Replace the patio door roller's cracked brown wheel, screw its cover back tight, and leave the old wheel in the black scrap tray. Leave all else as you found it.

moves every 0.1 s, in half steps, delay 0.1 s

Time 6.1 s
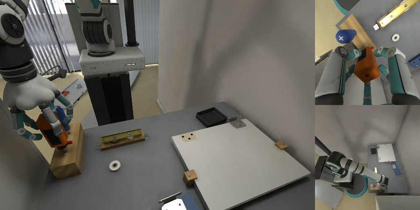C536 R427576325500600500531500405058t500464647i535489647m522530647r478530647l465489647e427457411

R498522502t500511500i489503500m493491500r507491500l511503500
R498508502t500505498i494502497m496495497r504494497l506502497
Rt500516491i479507488m487481487r513481487l521507488
Rt500528482i466511475m478469474r522468474l536511474
Rt500533478i461512469m476465468r524465468l540512468
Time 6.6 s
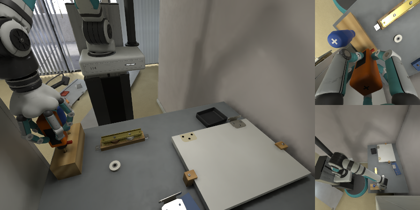C536 R427580326500600500531500405041t500471646i526492645m516523645r484523645l473492645e427458408

Ri462512470m477466470r522465470l540511469
R500498502i462511471l539511470
Rt500531480m478466471
R498490502r520465471
R498480502
R500460500
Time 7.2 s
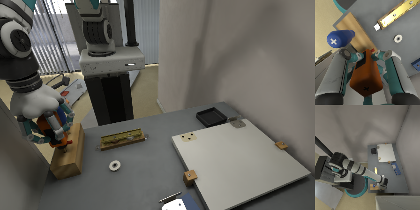C536 R427580326500600500531500405039t500472645i525493644m515523645r486523645l474493645e427458409

R500440500
R500422502m479465471l539510471
R501412506500502500500
R520432529500512500500
R544466559500522500500m480465471r519464470l539510470
